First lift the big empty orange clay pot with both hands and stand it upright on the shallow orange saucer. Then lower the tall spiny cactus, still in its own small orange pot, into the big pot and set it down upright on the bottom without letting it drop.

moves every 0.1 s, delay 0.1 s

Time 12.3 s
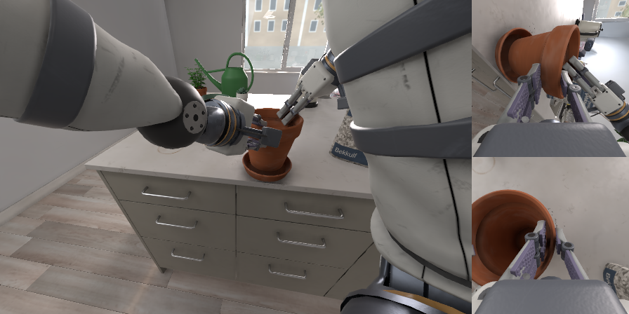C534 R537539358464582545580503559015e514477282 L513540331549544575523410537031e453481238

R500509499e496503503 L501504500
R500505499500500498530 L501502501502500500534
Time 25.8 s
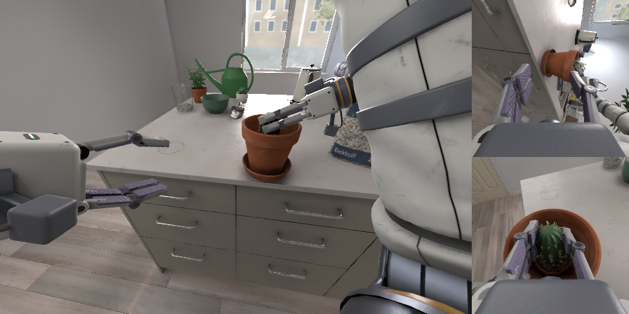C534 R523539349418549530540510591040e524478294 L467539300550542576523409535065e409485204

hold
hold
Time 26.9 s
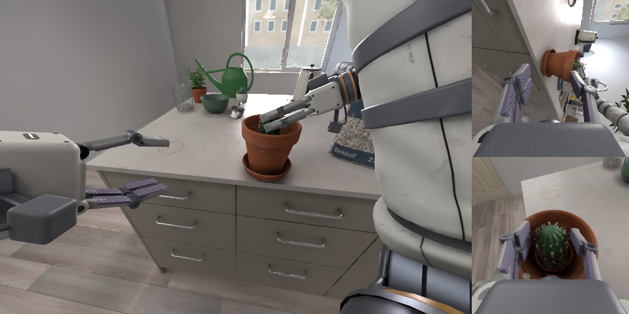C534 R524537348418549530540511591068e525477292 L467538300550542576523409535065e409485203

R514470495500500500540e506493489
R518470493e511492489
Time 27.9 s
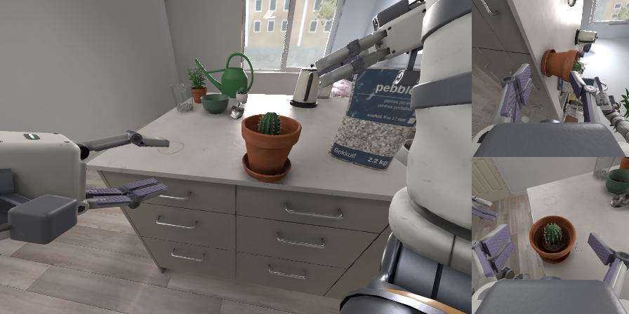C534 R543511341419550530540511591120e536471285 L467539300550542576523409535065e409485203

R500499500
hold
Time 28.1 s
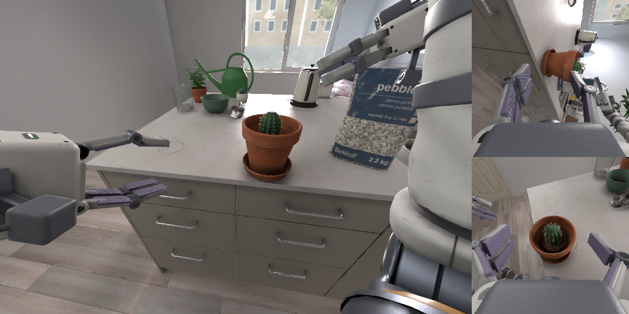C534 R543511341419550530540511591120e536471285 L468538300550542576523409535065e409485203

hold
hold
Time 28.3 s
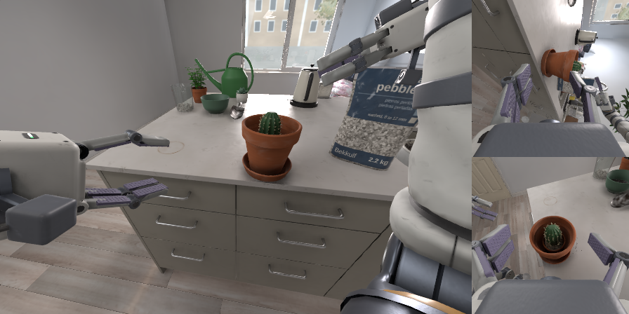C534 R543511341419550530540511591120e536471285 L468538300550542576523409535065e409485203

hold
hold
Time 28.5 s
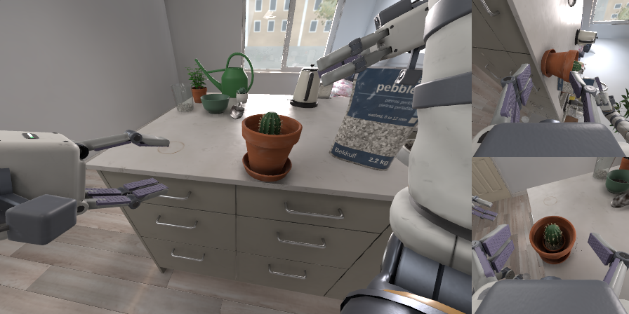C534 R543511341419550530540511591120e536471285 L468538300550542576523409535065e409485203

hold
hold
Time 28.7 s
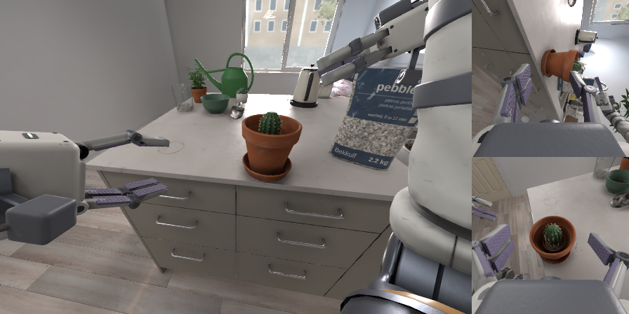C534 R543511341419550530540511591120e536471285 L468538300550542576523409535065e409485203

hold
hold
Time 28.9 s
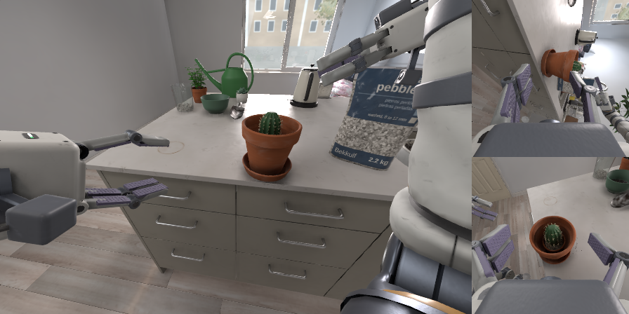C534 R543511341419550530540511591120e536471285 L468538300550542576523409535065e409485203

done
